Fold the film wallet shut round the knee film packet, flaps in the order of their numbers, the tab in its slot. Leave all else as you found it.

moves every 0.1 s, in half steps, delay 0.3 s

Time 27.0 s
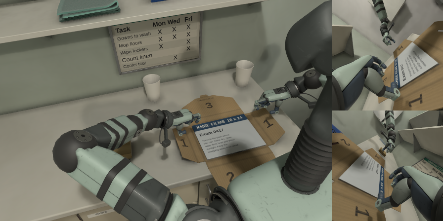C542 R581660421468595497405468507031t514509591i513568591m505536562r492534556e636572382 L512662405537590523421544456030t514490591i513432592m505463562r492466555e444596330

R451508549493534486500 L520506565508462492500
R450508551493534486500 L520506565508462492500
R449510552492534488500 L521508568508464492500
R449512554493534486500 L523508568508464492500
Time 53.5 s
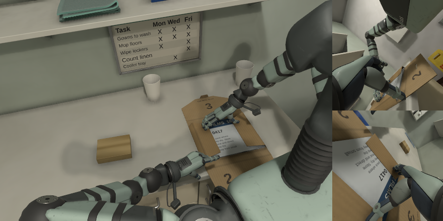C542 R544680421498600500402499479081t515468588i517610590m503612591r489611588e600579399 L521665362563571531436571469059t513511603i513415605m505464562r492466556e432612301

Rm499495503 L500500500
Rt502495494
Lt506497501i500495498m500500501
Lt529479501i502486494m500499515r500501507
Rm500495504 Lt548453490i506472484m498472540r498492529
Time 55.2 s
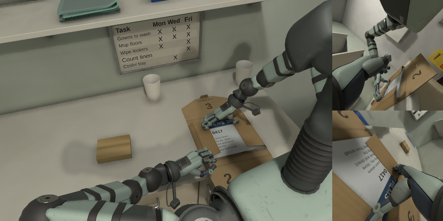C542 R544680421499600501402499479081t515468588i517610590m504611590r489611588e599579399 L521665362563571531436571469000t538436574i514442608m504451590r490446594e432612301

Rm499493505 Lm500501495r501500495
L499514482502498496500t499501499i500503499
L498540458504496491500t499501499
Rt501496496m499493506 L497560445506494485500t499501499
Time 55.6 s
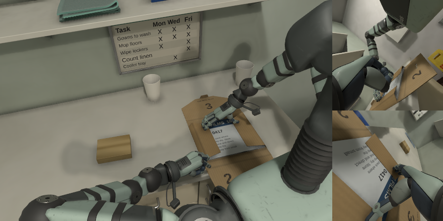C542 R544680421499600501402499479081t516468588i517610590m503611590r489611588e599579399 L521665362563571531436571469000t520461569i514457605m505463565r491467559e432612301

L500570450509494484500t498501499
Rm500493505 L504576465509494484500
L513580479508494486500
L535566493508496486500
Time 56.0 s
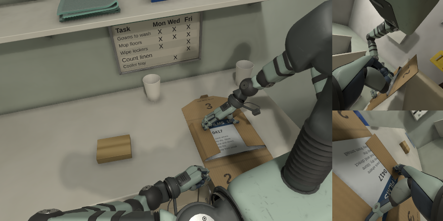C542 R544679421498600501402499479081t516468588i517610590m503611591r489611588e599579399 L521674353567565535443576470000t519463568i514460605m505464562r492467555e431618297

L561540504505498487500
L558488507504498491500
L530432502502498494500
L507412503502500496500
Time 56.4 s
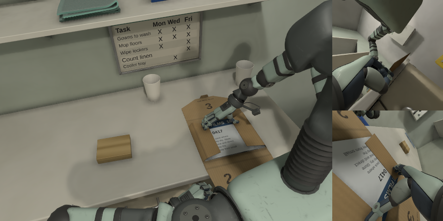C542 R544679421498600501402498479081t516468588i517610590m504610591r489611588e600579399 L526689350573555541452584473000t518463568i514460605m505464562r492467555e433634307

Rt500496497 L500424511
L497440518501500498500
Rt499497497m500494504 L497444523i500499500e493470480
L494440534e496464490
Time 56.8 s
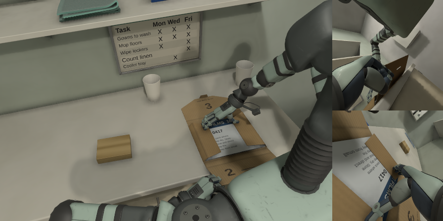C542 R544679421498600501402498479081t516468588i517610590m503610591r489611588e600579399 L532676352574551543456586474000t518463568i515461604m505464562r492467555e433634310

Rt498497496 L491434551499502502500i500499500e495454502
Rt497497497 L489436567498500506500i500499501
Rm500494504 L485446581497496507500i499498501
L484462589494496508500
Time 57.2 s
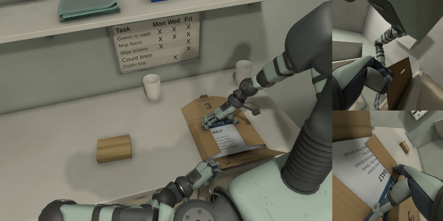C542 R544679421498600501402499479081t516468588i517610590m503610591r489611588e600579399 L530664358575551543456586475000t518463568i515462603m505464562r492467555e432627307

L483478595494496508500i500498501
Rt500497497 L482500592494494508500
Rt501497497 L484522584493490510500
L489540567493490510500i499497501
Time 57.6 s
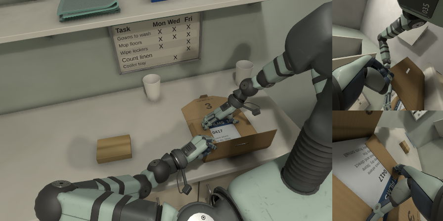C542 R544679421498600501402499479081t513469588i517610590m503610591r489611588e600579398 L527654376571556543452583471000t518463568i515462604m505464562r492467555e433616312

Rt502497498m501494504 L494552545494490508500
L496560524494490508500
L499560508494488508500i500501500
L502556494496488505500
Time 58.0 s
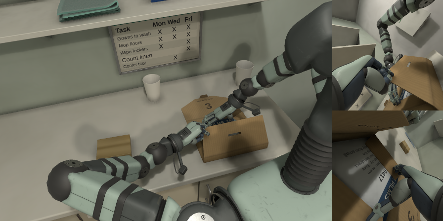C542 R544680421498600501402499479081t514468588i517610590m503611591r489611588e600579398 L523659392565562544448578465000t518463568i514458605m505464562r492467555e437613323

L504548486499490502500
Rm500494504 L503536488499494502500
L504528491
L503518493500500500500
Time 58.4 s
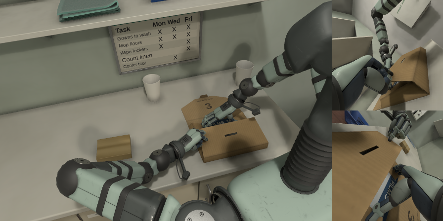C542 R544680422498600501402499479081t515468588i517610590m504611590r489611588e600579398 L523672393558567547448575458000t518463568i514456606m505464562r492467555e438618328

Li501505499
L501504492i501505498
Rm500495505 L502502490i501506498
Li501506498
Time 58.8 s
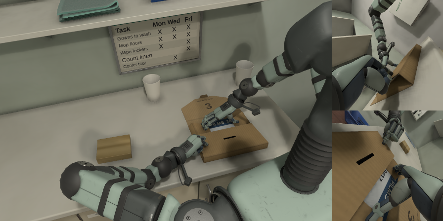C542 R544680422499600501402499479081t515468588i517610590m504611590r489611588e600579398 L523676392557567548449574457000t518463567i514455606m505464562r492467555e438622329

Rt501497499 Li501507498
Rm500494505
Rt499498498
Rt500498498 Li501507498
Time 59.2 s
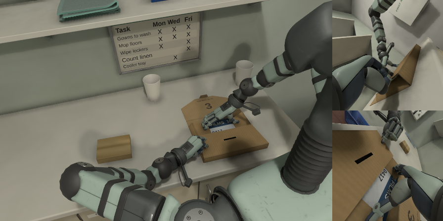C542 R544680422498600501402499479081t515468588i517610590m503611591r489611588e600579398 L524676391557567548449574457000t518463567i514458605m505464562r492467555e438623328

R503498499t497503503i500496503r500497503
R501474503500500496500t497507506i500493506m500491507r500493506
R498460504499498497500t498511508i500490508m500489508r500490508
R499462502t499510507i500489508m500489507r500489508
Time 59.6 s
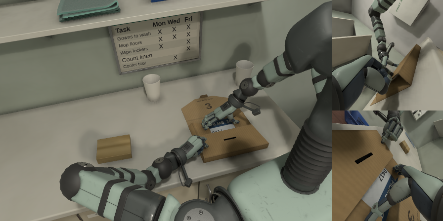C542 R544679421499600500402499479081t515468589i517610590m503611591r489611588e600579398 L524676391557567548449574457000t518463567i514458605m505464562r492467555e438623328

R501476498t500507504i500489507m500489506r500489507
R501488498t500505503i500489507m500489506r500489506
R499494497t500505503i500489505m500489504r500489504
Rt500507503i500489503m500489502r500489502
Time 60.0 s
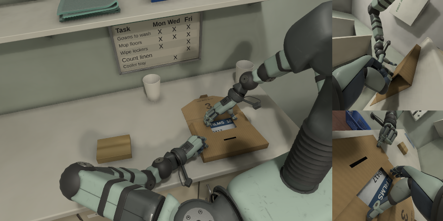C542 R544673422500600500402500478081t513478598i517598599m503598601r490599597e601575396 L524676391557567548449575457000t518463567i514459605m505464562r492467555e438623328

Rt500508503i500490501m500489500r500490501 Li501507498
R501500498t500509503m500489500
Rt500509503i500494500m500495500r500494500 Li501508497
Rt500508501m500496500r500495500
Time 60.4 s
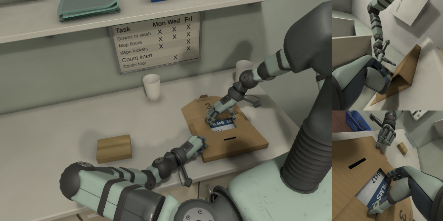C542 R544672422500600500402500478081t513486601i517584605m504584605r490585602e601574395 L524676391557567548449575457000t518463567i514459605m505464562r492467555e438623328

Rt500506501r500496500
Rt500506500m500499500 Li502509497
R501506498t500506500
R501514498t500508501i500495500m500498500
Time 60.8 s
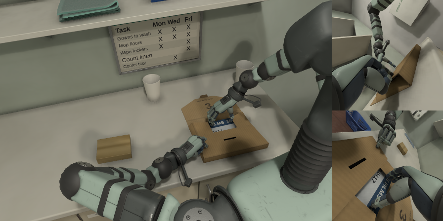C542 R544672422500600500402500478067t513496604i517577605m504576605r490577602e601574395 L524676391557567548449575457000t518463567i514459605m505464562r492467555e438623328

R501520498t501521500i500487500m500493500
R501520498t500503500i500498500m500499500
R501514498t499495499i501505500m500502500 Li500507497
Rt499490499m500504500
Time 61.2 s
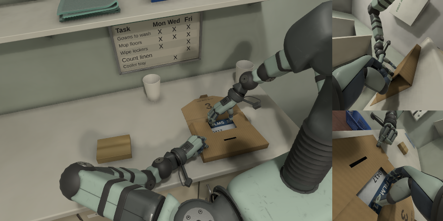C542 R544674422500600500402500478057t513505605i517573605m504574605r490576602e600575396 L524676391557567548449575457000t518463567i516460605m505464562r492467555e438623328

Ri500504500
Li501508497
Rt501500500i500499500r500499500
Rt500497500i500503500m500504500r500502500
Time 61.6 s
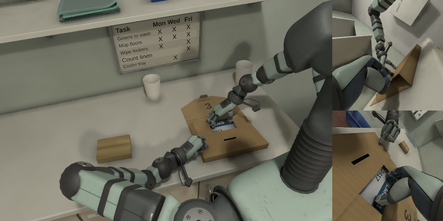C542 R544676422500600500402500478058t512505604i518575605m504574605r490576602e600577397 L524676391557567548449575457000t518463567i515460604m505464562r492467555e438623328

R498500499t500493500i500506500m500509500r500506500 Li500506497
R498502499t500490500i500508500m499514499r500509500
R499504497t500490499i500510499m499517499r500510500
R499504497t500490498i500510498m499519497r500510499 Li501508497
R501506498t500486494i500510495m500520493r500511497
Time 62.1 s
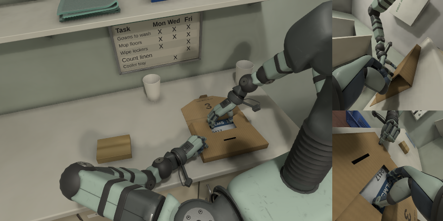C542 R544676422500600500402500478068t512499604i518580605m504579605r490580602e600577397 L524676391557567548449575457000t518463567i514460605m505464562r492467555e438623328

R501506498t499483491i500510494m500520490r500510495
Rt501483489i500509494m501518488r500509495 Li501507497
R499502497t500486490m501513490r500506496 Li501507497
Rt500489491m501509493
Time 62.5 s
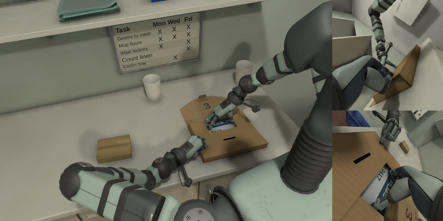C542 R544677422500600500402500478081t512487602i518592602m503597603r490593600e600577397 L524676391557567548449575458000t518463567i514460605m505464562r492467555e438623328

Rt500502501i500496502m500496502 Li501508497
Rt500516508i500489505m500488505 Li501507497
Rt501529510i499482506m500484506 Li501508497
Rt502530507i499483504m500487504 Li501507497
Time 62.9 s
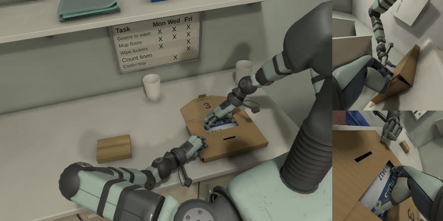C542 R544678422500600499402500479081t513476594i518599598m503608594r489601596e599578398 L523676391557566548449575458000t518463567i514459605m505464562r492467555e438623328

R502500501t501487495i500511496m500504500
R502504501t500478491
Rt500475490
Rt499491496i500505497
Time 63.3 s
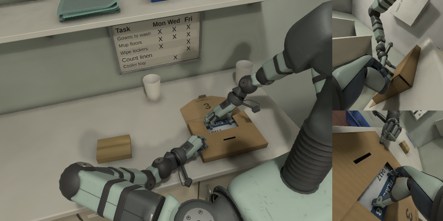C542 R544677422500600500402500478075t513499604i517581604m503592601r489601596e599577397 L524676391557566548449575458000t518463567i515461604m505464562r492467555e438623328

R503498499m500503499
Rt499495497m500503498
hold
hold
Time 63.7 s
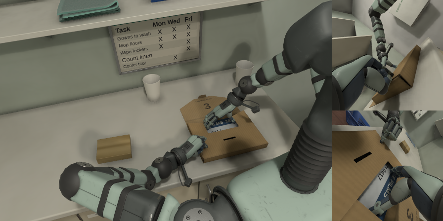C542 R544678422500600500402500478081t513480598i517599598m503599600r489601596e599578398 L524676391557566548449575458000t518463567i515461604m505464562r492467555e438623328

Rt499494496 Li500505498
R499490506500504500500
R492460523500514500500t499493495
R487440540502522501500t500492495 L501508498i500505498
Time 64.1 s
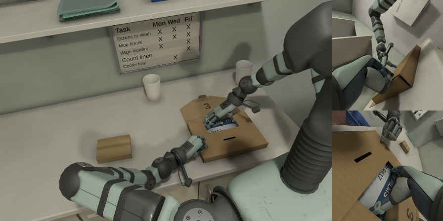C542 R544678422500600500402500478081t513481598i517600597m503600598r489601596e599578398 L524676391557566548449575458000t518463567i515461604m505464562r492467555e438623328

R487454547502530501500t499491494m500501500
R490480548502534501500t497490494m500499501 Li500505498
R490492548502536501500t496490494
R493494547502538501500t493490493
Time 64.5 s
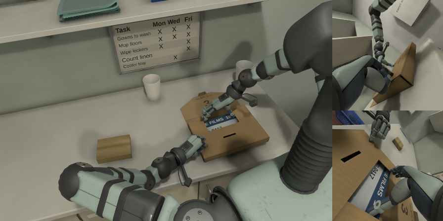C542 R542670428499600500401499490081t516479597i517600597m503602598r489601596e601575396 L523675391557566548449575458000t518463567i514458605m505464562r492467555e438622328

R492496544502538501500t493491493
R491498542500536500500t497502501
R489500541500536500500t499506504 Li500504498
R489500541502536501500t502507504 Li500503498
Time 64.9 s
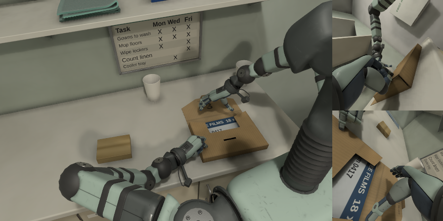C542 R540669438498600501402498518081t512470592i517600597m503601599r489601596e601575396 L523676391557566548449575458000t518463567i514460604m505464562r492467555e438623328

R491498542502536501500t502506503
R491498542502536501500 Li500502499
R491500542502536501500
R491500542502536501500 Lt500499500
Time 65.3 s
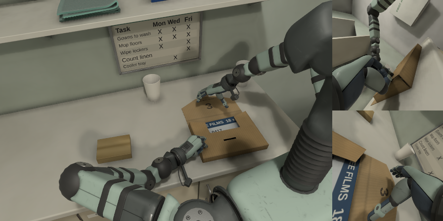C542 R537669447498600502410497544081t511476596i517600597m503601599r489601596e597576396 L523676391557566548449575458000t518463567i514460604m505464562r492467555e438623328

R491498542504536502500 Li499501499
R489498541503536503500 Li499501499
R491500542501536503500 Li499500499
R491500542502536501500 Li499500499
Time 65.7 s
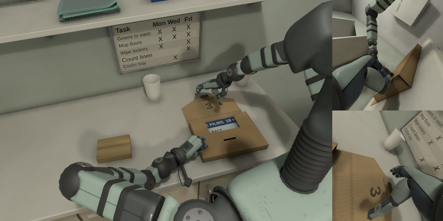C542 R535669456498600504425496566081t512478597i517600597m503601599r489601596e592578397 L523676391557566548449575458000t518463567i514460604m505464562r492467555e438623328

R491500542502536501500 Li499500500
R490498544502536501500 Li499499500
R490498544502536501500 Lt500501500i499500499
R491500535502532501500 Li499501499
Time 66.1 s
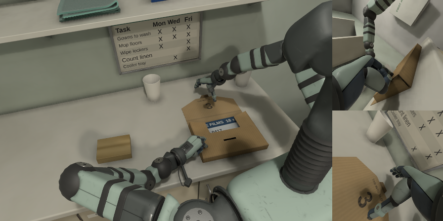C542 R532669466497600505446494584081t512478597i517600597m503601599r489601596e586581398 L523676391557567548449575457000t518462567i514459605m505464562r492467555e438623328

R497500518502518501500 Li499500499
hold
R504498500
R503498499500500500500
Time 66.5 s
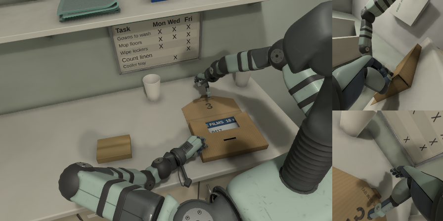C542 R530669474498600506468493595081t512478597i517600597m503601599r489601596e578586398 L523676391557567548449575457000t518463567i514458605m505464562r492467555e438623328

R502500501 Li499499500
Lt500500501
R503500499
hold
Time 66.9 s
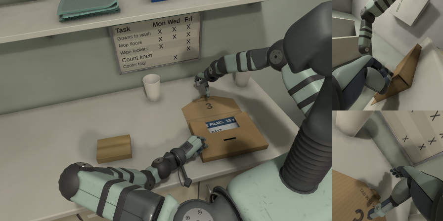C542 R530668474498600507469493595081t512478597i517600597m503601599r489601596e577587398 L523676391557567548449575457000t517463567i514458605m505464562r492467555e438623328

hold
Lt501501500i499499500
R505498498
hold
Li499498500
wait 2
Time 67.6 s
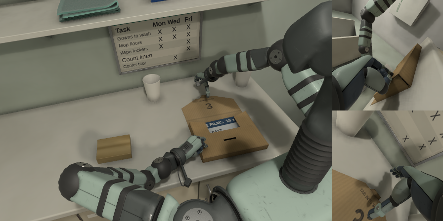C542 R530668474498600507469493595081t512478597i517600597m503601599r489601596e577587398 L523676391557567548449575457000t518463567i514458605m505464562r492467555e438623328

hold
hold
hold
Lt500500501i498498500
hold
hold
hold
L504504500
Li498498500
hold
Lt500501500
hold
hold
hold
hold
hold
hold
hold
hold
hold
hold
Li499497500
hold
Lt500501501
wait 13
R503502499t500501501i500498501m500497501r500498502
R504506500t500505503i500495504m500494504r500495504
R504508500500502500500t501508505i500492506m500491506r500491505
R506508501t501510506i500490506m500490505r500489505
R504506500t500508504i500489505m500489503r500489503
R505506498t500506503i500488503m500489501r500489501
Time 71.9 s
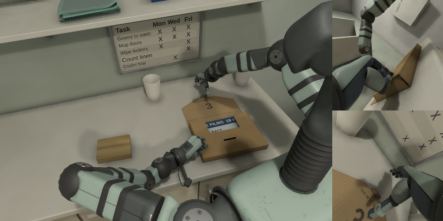C542 R530669474498600507469493595081t512480598i517598599m503598600r490599597e577587398 L523676391557567548449575457000t518463567i514457605m505464562r492467555e438622328

R505506498500502500500t500507502i500489501m500489500r500490500
R507506499t500509501i500489500m500489500r500490500
R504506500t500511501i500490500m500489500r500490500
R504508500t500509500i500490500m500489500r500489500
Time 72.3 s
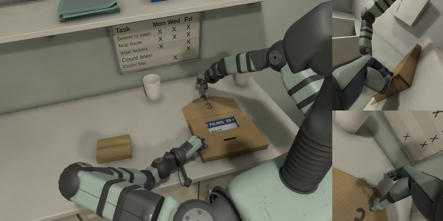C542 R531671474498600507470493595081t513490603i517585606m503585605r490585602e577588399 L523676391557567548449574457000t518463567i514457605m505464562r492467555e438622328

R504508500499502502500t500506499i500490500m500489500r500489500
R507506499t500505499i500490500m500489500r500489500
R505506498500502500500t500507500i500495500m500495500r500495500
R504506500t500509500i500495500m500495500r500495500 Lt499500501
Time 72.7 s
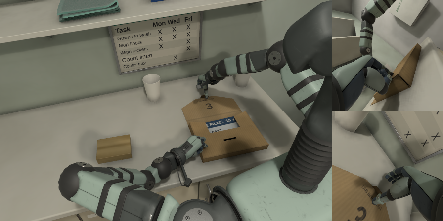C542 R532672474498600507470493595056t513502606i517571606m503571605r490572602e577588399 L523676391557567548449574457000t518463567i514457605m505464562r492467555e438622328

Rt500510500i500496500r500496500
Rt500510500
Rt500504499i500495499m500498499 Li499498500
Rt501515497i500490498m500495499 Lt500500501i499498500
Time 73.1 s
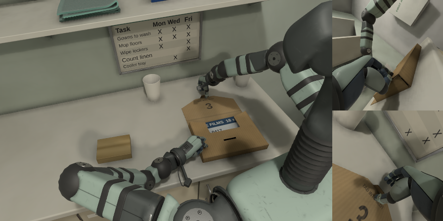C542 R532674474498600506472493596040t513510605i517562606m504561605r490562602e577589400 L523676391557567548449574457000t518463568i514457605m505464562r492467555e438622328

R503500499t500502500i501499500m500498500r500498500 Li499498500
R503508497t500503501i501498501m500496501r500495500 Lt501501500i499498500
R503518497t499501501i500498501m500496501 Li499498500
R503522499t500504500i500495500m500495500r500495500 Li499498500
